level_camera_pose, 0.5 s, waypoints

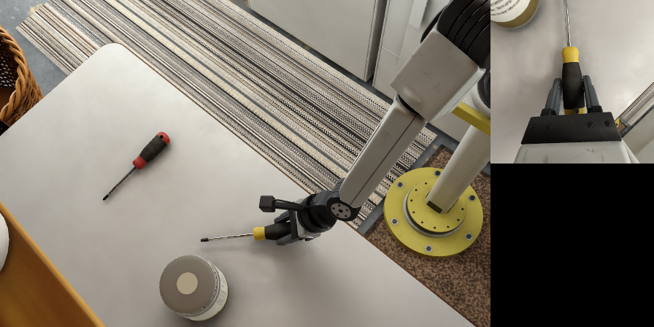R -62 892 247, -63 77 -5, -7 0 100, 33. Camera 927, -14 90 40, 99 15 0
R484723312437577495493500600033

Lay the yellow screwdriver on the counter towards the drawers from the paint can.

R484727312437578495492500600000
